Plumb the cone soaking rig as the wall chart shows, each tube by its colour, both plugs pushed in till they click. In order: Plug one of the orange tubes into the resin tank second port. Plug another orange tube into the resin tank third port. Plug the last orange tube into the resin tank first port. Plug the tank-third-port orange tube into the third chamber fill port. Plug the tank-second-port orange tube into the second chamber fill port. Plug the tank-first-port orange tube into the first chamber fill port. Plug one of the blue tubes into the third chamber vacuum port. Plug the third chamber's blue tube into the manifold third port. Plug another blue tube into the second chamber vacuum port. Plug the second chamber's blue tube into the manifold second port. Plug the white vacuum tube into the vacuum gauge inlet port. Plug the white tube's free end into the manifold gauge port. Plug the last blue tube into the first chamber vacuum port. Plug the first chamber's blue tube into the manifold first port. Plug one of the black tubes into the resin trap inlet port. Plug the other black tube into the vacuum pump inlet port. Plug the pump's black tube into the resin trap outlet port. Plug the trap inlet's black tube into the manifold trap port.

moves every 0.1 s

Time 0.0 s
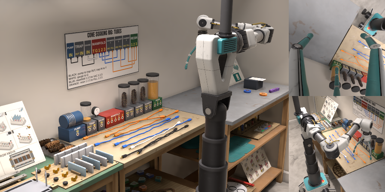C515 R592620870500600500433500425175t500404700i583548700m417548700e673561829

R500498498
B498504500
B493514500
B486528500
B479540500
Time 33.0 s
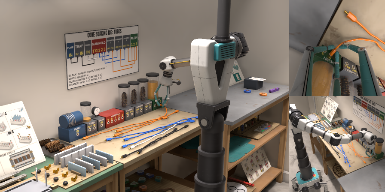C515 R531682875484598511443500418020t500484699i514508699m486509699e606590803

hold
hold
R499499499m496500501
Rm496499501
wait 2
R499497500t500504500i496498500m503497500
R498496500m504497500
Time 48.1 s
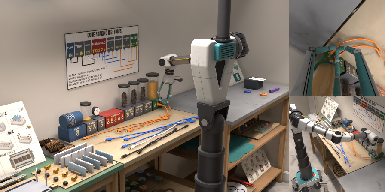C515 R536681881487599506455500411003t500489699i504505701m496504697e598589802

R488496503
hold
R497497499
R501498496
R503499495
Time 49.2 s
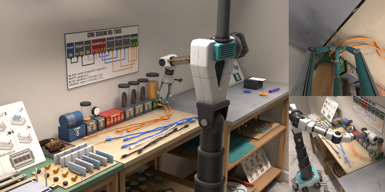C515 R535681882486599507455500411003t500489699i504504701m496504698e599589803

hold
Rt500506498i489492494m503497499
Rt500502499i497497496m498500500
Rt500497501i506502498m493503502
Rt500496501i509503499m491504502
Rt500495501i511503500
Rt500497500i510503500
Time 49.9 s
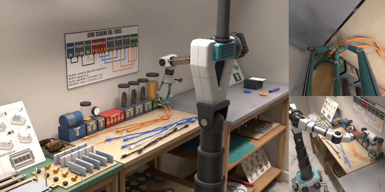C515 R535681881486599507455500411016t500485700i511507699m488507699e599589803

Rt500499500i507502500m499501500
hold
Ri503500501
Ri501500501
R501495497
R503490496i500499501
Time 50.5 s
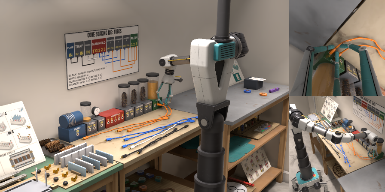C515 R535681881486599507455500411021t500484700i517509700m487508700e599589803

R505482493500504500500i499499501
R506475488500509500500i498499500
R504474482499518499500i497499499e524489502
R501478476499527499500e523491502
R498484472499534499500e518494501
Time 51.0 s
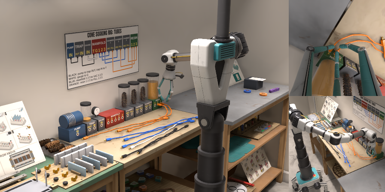C515 R537672877488599509439500420020t500484700i514508700m487508700e609585804

R496490470499537499500
R495494471499538499500
R495496471499538500500
R495496472499538500500
R495497472498539500500
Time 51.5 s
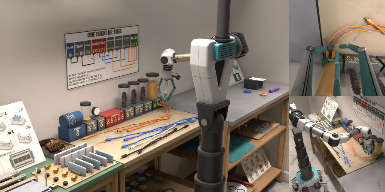C515 R536670865495599513406500465019t500484700i514508699m487508700e615586803

R495498472498539500500
R494499473498539500500
R495499473499538500500e495504500
R496500473499538500500e495504500
R496500473499538500500e494504500
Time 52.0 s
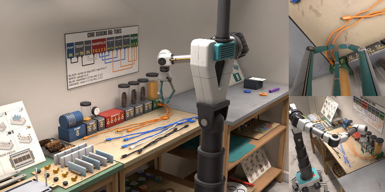C515 R534670854502599511402500522019t500484700i514508699m487508700e614588803

R496501473498539500500
R496501473498539501500
R496501473499539501500
R497500474499537501500
R497501476499533500500
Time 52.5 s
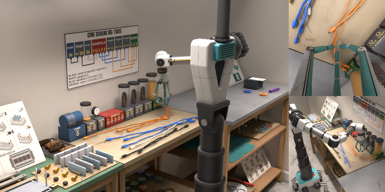C515 R533671842506600507430500572019t500484700i514508699m487508700e613591802

R498500480499528500500
R498500484499522501500
R499500489500515501500
R500499493500509500500
R500498496500505500500
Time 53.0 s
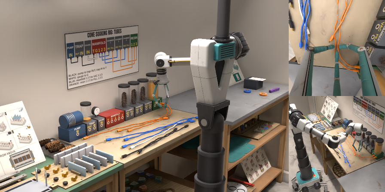C515 R532671836507600504456500590019t500484700i514508699m487508700e613593802

hold
hold
R500499498
hold
hold
R498506490
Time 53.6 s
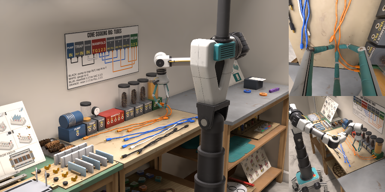C515 R532671836507600503458500591019t500484700i514508699m487508700e613593801

R497514483500501501500
R495525476499501502500e503508497
R496530475e503511496
R496529481
R498524488500500501500
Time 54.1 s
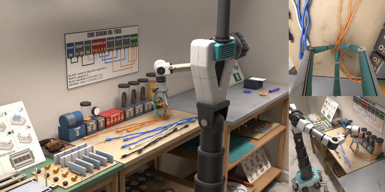C515 R530683827506600502459500591019t500484700i514508699m487508700e613597800

R499516495
R500510497
R502505495500501500500
R503501492500502500500
R504499489500504500500
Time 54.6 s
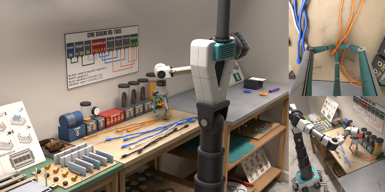C515 R530687826505600502460500592020t500484700i514508699m486509700e614599799

R505499487500504500500
R504499488500504500500
R504499488500504500500
R503500489501504499500
R503501489501503499500
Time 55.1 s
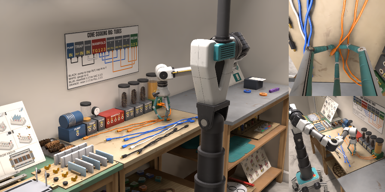C515 R532687821506600502466500594020t500484700i513509699m486508700e616599799

R503502490501503498500
R503502490
R502502493
R501502496500501499500
Ri503495501
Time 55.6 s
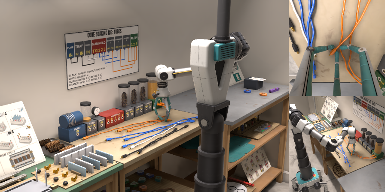C515 R532687819507600503468499595020t500484700i512511699m486508700e616600799

hold
Ri503495502
Ri503494502
hold
Ri504494501
R501503497t500506500i497494500m504497500
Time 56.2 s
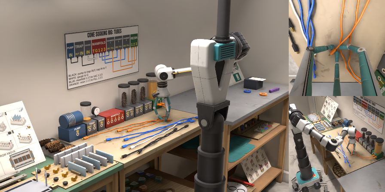C515 R532687819507600503469499595019t500484700i512510700m486508700e616600798

R501504498i497495500
R501505498t500506500i501498500m504497500
Rt500502499i499497499m502499499
R502505498t500508497i491492497m509494496
Rt500508497
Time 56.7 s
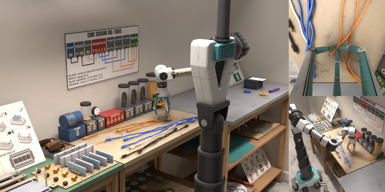C515 R532687819507600503469499595009t500490699i510509698m492506698e616600798

hold
hold
hold
hold
R503502497
R503499497
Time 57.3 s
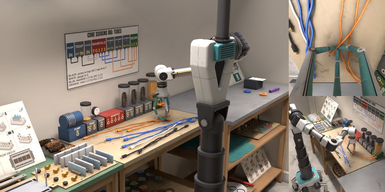C515 R532687819507600503469499595006t500490699i509508698m495505697e616600798

R503490499499498499500
R502478501500494499500
R501469507500486499500
R502468513501476499500t500509497i493494497m504495498
R503474518501468498500t500510497i491493497m506494498
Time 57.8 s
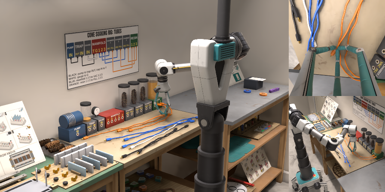C515 R533678823507600505451500587004t500490699i507506698m497505697e617597800

R504480520501464498500t500511496i490493496m507493497e503484505
R505486521501463498500t500512495i489492495m508492496e504486504
R506489521501463498500t500514495i488491494m509491495e507487503
R506492521502463499500t500515495i487490494m511491495e508490502
R506494521502463499500t500516494i485489493m512490494e509491502
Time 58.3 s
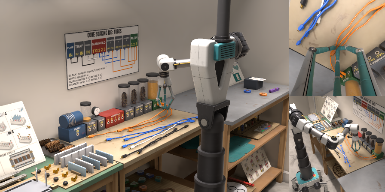C515 R535673832506599510412500548002t500490699i506505698m498505697e619591802

R507496521502462499500t500517493i484489492m513489493e511492501
R507497521502462499500t500518493i483488492m515488493e511492501
R507499521502462500500t500503499i499497500m498498501
R507500521502463500500t500514494i486489493m512490494
R507501522502463501500t500525489i472482485m525483486
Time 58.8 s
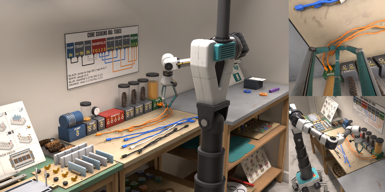C515 R538673843499599514400500494002t500490699i505505698m498504697e624587802

R507502522503463501500t500531486i467478480m531480481
R508503522503462501500t500530486i467479480
R507503522502462501500m530480482
R505505526502462501500
R499509529502463501500
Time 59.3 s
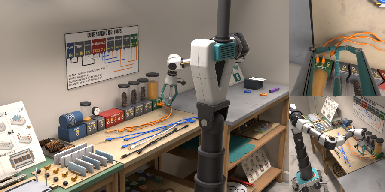C515 R540675854489598514419500441001t500490699i505505698m498504697e628586802

R492513531502468501500
R484516529502478501500
R481515523501488501500e467508503
R483512516501495500500
R488507509501498500500
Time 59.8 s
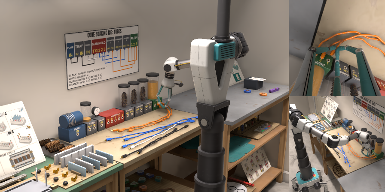C515 R533682864485598511437500422001t500490699i505505698m498504697e617588803

R494503504
R497500501
hold
hold
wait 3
R496495499
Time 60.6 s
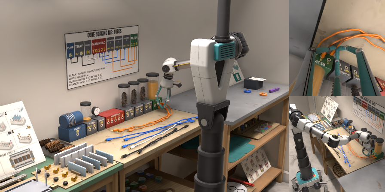C515 R532683866485598512437500422001t500490699i505505698m498504697e615589803

R493492501
R491492502
R492495502
R494498502
R496498502
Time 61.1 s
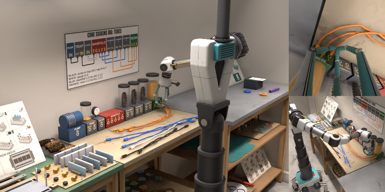C515 R529681867485598512437500422001t500490699i505505698m498504697e611589803

R497498501
R497498501
R498498501500498500500
R499497501500496500500
R499497502500495500500
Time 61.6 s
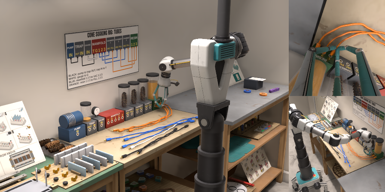C515 R528681868485598512438500422001t500490699i505505698m498504697e609589803

R499497502500495500500
R497497502500496500500
R496497502
hold
R497497501
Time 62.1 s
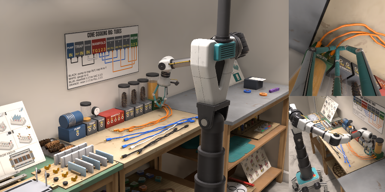C515 R527681869485598510443500418001t500490699i505505698m498504697e608589803

hold
hold
hold
hold
R497497499
R494496501
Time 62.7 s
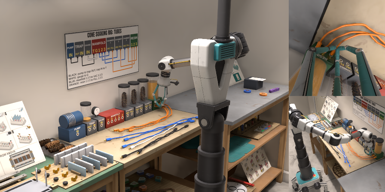C515 R527681869485598510443500418001t500490699i505505698m498504697e607589803

R491496503
R489496504
R487496505
R488496505
R492497503
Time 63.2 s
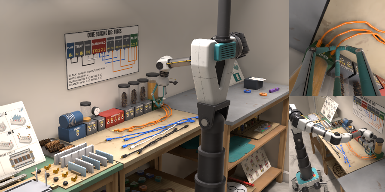C515 R526681870486599510442500418002t500491699i505505698m498504697e603589803

R496496500
R500497498
R502498497
hold
R501498498
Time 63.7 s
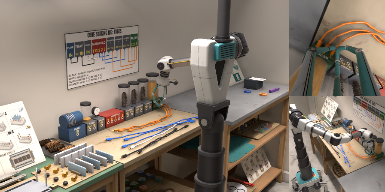C515 R526681870485598510443500418001t500490699i505505698m498504697e606589803

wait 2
Rt500527488i471481483m527482485
Rt500514494i485489492m512490493
Rt500499499i502499500m495500501
Rt500494500i509503501m488504502
Rt500494501i510503502m487505504
